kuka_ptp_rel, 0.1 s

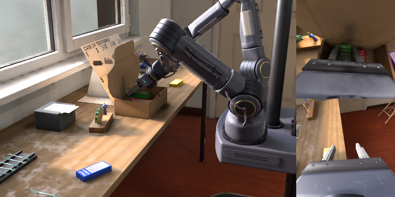R joints -47 20 -50 116 120 -70 126, 369 -389 149, -6 -76 -64, -100 8 0, 66. L joints 5 47 45 111 66 -61 103, 555 31 86, 77 0 -64, 0 -100 0, 42. Torso joints 355. Base. Camera -42 1397 553, 34 -89 -32, -94 -35 -1

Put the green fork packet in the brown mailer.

L: PTP_REL {A1 -0.03, A2 1.36, A3 -0.85, A4 -0.30, A5 -1.62, A6 0.09, A7 0.96}
L: GRIP(35.0)
